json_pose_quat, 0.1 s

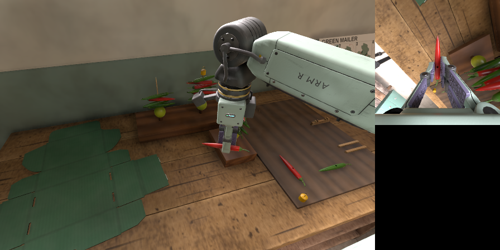R 577 -39 1016, -1 -5 -100, 100 -10 0, 12. Base. Camera 240 12 1357, 75 11 -65, 15 -99 0
{"arm": {"position": [0.577, -0.039, 1.016], "rotation": [0.015, 0.741, 0.671, -0.019], "gripper": 0.012}, "base": [0.000, 0.000, 0.000]}

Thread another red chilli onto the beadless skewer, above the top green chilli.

{"arm": {"position": [0.589, -0.011, 1.025], "rotation": [0.012, 0.832, 0.554, -0.021], "gripper": 0.009}}
